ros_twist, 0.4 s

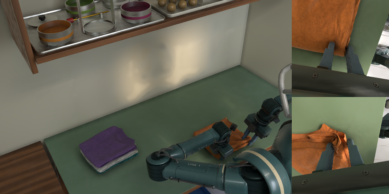R 367 -102 19, 20 26 -94, -98 -1 -21, 29. L 366 61 18, 20 -26 -94, -98 0 -21, 25. Base. Camera -351 802 1075, 71 -38 -59, -50 -86 -4

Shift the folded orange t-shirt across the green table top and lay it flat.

right_twist: {linear: {x: 0.012, y: -0.001, z: 0.000}, angular: {x: 0.00, y: -0.18, z: 0.00}}
right_gripper: {position: 0.019}
left_twist: {linear: {x: 0.010, y: 0.001, z: 0.002}, angular: {x: -0.01, y: -0.20, z: -0.02}}
left_gripper: {position: 0.015}
cmd_vel: {linear: {x: 0.000, y: 0.000}, angular: {z: 0.000}}
